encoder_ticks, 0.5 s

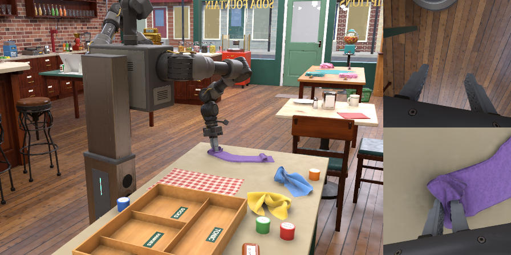R joints 87 15 -129 105 -66 -7 19, 413 -223 18, -10 -24 -97, -33 -91 26, 13. L joints 133 22 -146 132 -39 10 -172, 412 238 248, 0 0 -100, -7 100 0, 59. Torso joints 794. Base. Camera -1203 -1214 657, 79 56 -26, 58 -82 0
3036,2222,580,3242,1297,1963,2260,13,3566,2299,382,3546,1605,2160,85,59,794,0,0,2048

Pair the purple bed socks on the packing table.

3038,2229,579,3253,1297,1955,2264,4,3566,2298,382,3546,1605,2160,85,59,794,0,0,2048
